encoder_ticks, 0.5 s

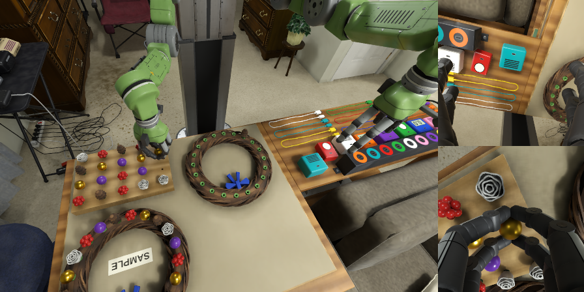R joints 18 -20 52 73 133 130 50, 430 -309 73, 0 0 -100, 42 91 0, 0, tips 18 -7 146, 18 6 146, -18 7 146, -18 -6 146. L joints 3 32 52 25 126 139 -135, 644 227 257, 0 0 -100, 19 -98 0, 126, tips 18 74 147, 18 -74 147, -18 -74 147, -18 74 147. Torso joints 804. Base. Camera 833 -258 627, -54 22 -81, 30 95 6
2248,1816,2634,2876,3558,3531,2619,0,18,-7,146,18,6,146,-18,7,146,-18,-6,146,2081,2415,2638,2327,3485,3633,507,126,18,74,147,18,-74,147,-18,-74,147,-18,74,147,804,0,0,2048

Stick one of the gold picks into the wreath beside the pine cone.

2191,1735,2814,2883,3405,3738,2523,0,18,-4,145,18,1,145,-18,1,144,-18,-1,145,2082,2415,2638,2327,3485,3633,506,126,18,74,147,18,-74,147,-18,-74,147,-18,74,147,804,0,0,2048
